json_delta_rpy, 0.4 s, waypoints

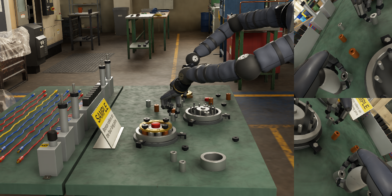R 552 -329 883, 0 0 -100, 77 64 0, 11, tips 15 27 124, 16 62 126, 6 44 74, -10 41 66, -21 39 59. L 611 -116 883, 0 0 -100, -64 77 0, 11, tips 15 -27 125, 16 -63 126, 7 -44 74, -10 -40 66, -22 -40 59. Base. Camera 753 1590 1435, -2 -96 -27, -100 2 -3

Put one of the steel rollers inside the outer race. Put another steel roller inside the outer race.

{"right": {"position": {"x": 0.2, "y": -0.3, "z": 2.9}, "grip": 0.00, "thumb": {"thumb_x": 1.9, "thumb_y": 23.5, "thumb_z": -7.8}, "index": {"index_x": 4.1, "index_y": -23.8, "index_z": -9.0}, "middle": {"middle_x": 0.1, "middle_y": 0.1, "middle_z": -5.5}, "ring": {"ring_x": 0.0, "ring_y": 0.0, "ring_z": -4.2}, "little": {"little_x": 1.0, "little_y": 0.4, "little_z": -4.2}}, "left": {"position": {"x": -0.1, "y": -0.1, "z": 3.9}, "rotation": {"roll": -0.1, "pitch": 0.2, "yaw": 0.0}, "grip": 0.00, "thumb": {"thumb_x": 2.0, "thumb_y": -23.3, "thumb_z": -8.1}, "index": {"index_x": 4.0, "index_y": 22.5, "index_z": -9.2}, "middle": {"middle_x": 0.1, "middle_y": -0.1, "middle_z": -4.6}, "ring": {"ring_x": 0.0, "ring_y": 0.0, "ring_z": -4.7}, "little": {"little_x": 1.0, "little_y": 0.0, "little_z": -3.0}}, "base": {"forward": 0.1, "left": 0.0, "turn_left": 0.0}}
